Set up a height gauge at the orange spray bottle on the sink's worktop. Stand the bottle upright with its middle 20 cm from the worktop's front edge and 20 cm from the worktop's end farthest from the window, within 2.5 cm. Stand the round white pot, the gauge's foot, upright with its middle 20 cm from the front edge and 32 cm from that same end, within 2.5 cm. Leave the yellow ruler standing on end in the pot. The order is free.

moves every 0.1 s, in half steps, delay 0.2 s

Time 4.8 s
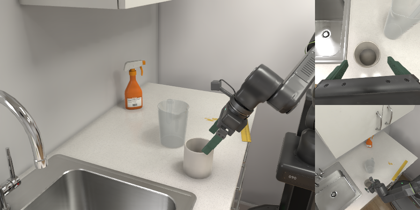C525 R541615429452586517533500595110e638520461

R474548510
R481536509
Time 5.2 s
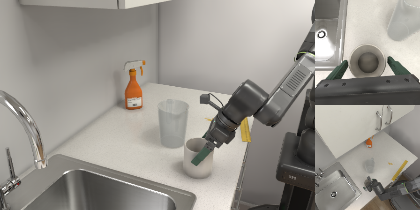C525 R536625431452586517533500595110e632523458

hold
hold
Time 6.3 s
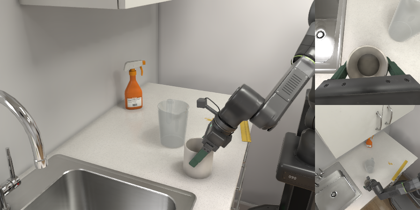C525 R534627432451586516532500595092e629524457

R502498501500500500494
hold
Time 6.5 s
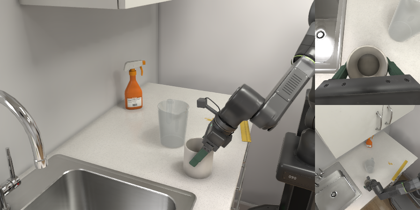C525 R534627432451586516532500595089e629524457

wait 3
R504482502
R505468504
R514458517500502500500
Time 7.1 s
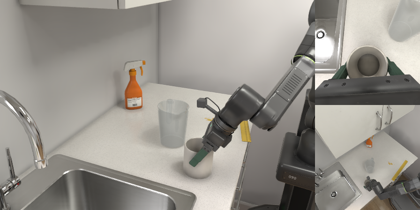C525 R534626432451586517532500595089e630523457

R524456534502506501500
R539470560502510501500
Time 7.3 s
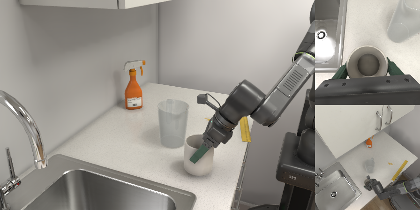C525 R535623432452586517533500595089e631523458

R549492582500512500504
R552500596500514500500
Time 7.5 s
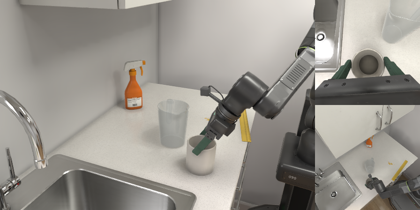C525 R539618439452586519536500593091e637520463

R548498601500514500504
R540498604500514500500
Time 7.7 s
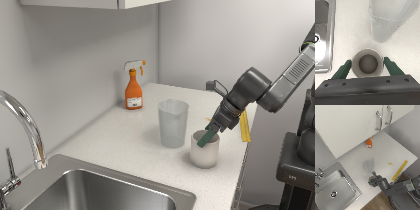C525 R545618450453586521541500591091e642517469

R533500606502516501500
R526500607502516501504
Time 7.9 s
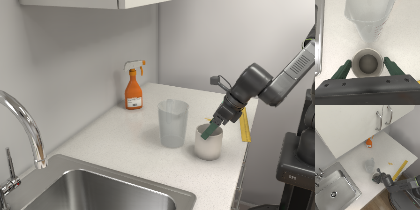C525 R549618461454586523545501589092e646516474

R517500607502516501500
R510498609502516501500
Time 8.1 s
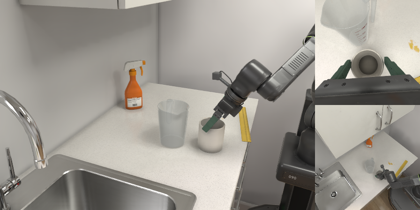C525 R552618473455585526551500586093e650515478

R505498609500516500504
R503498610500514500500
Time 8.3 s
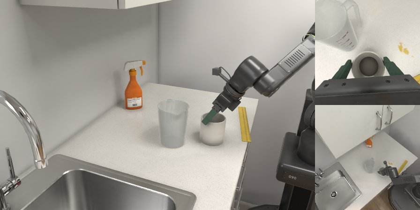C525 R553618482456585528555500584088e650515479

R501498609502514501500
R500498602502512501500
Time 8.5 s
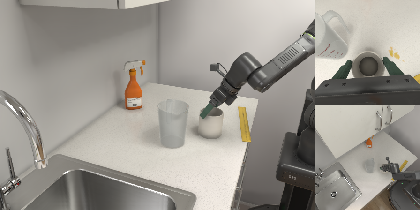C525 R553618497458586531560500580088e651514482

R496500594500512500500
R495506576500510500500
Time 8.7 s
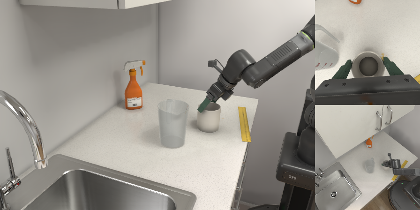C525 R553618506460585533563500577088e651514483

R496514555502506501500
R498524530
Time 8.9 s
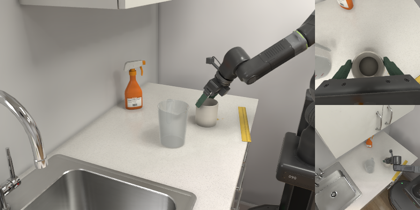C525 R553618518461585535567500574088e648515485

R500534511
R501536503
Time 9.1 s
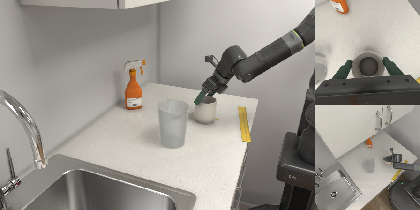C525 R552618521461585536568500574088e648515485

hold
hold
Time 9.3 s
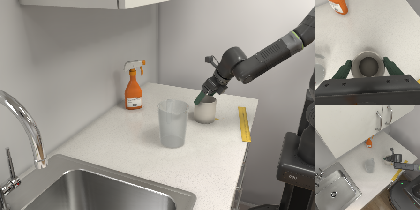C525 R553620522461584536568500573088e646515486

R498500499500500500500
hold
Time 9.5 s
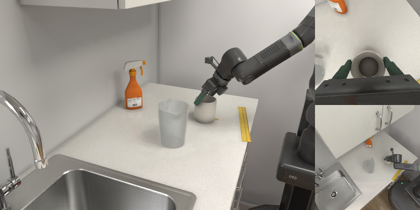C525 R553620522461584536568500573088e646515486

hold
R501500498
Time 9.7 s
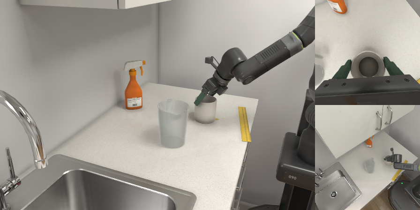C525 R553620522461584537568500573088e647515486

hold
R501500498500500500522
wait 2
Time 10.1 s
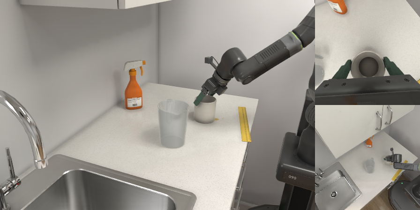C525 R552620522461584536568500573088e646515486

hold
hold
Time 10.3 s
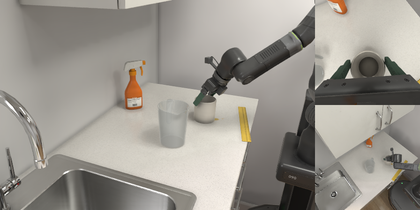C525 R552620522461584536568500573105e646515486

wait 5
R502500496498500499500
hold
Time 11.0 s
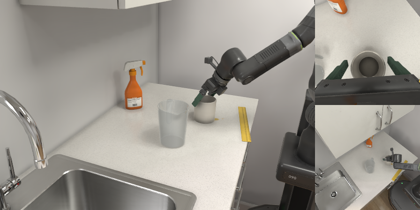C525 R552620522461585536568500573110e646515486

hold
R505496493
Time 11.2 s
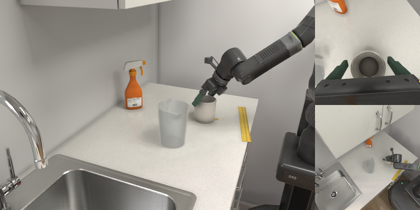C525 R552620522461585536568500573110e646515486

R509488489
R515466485
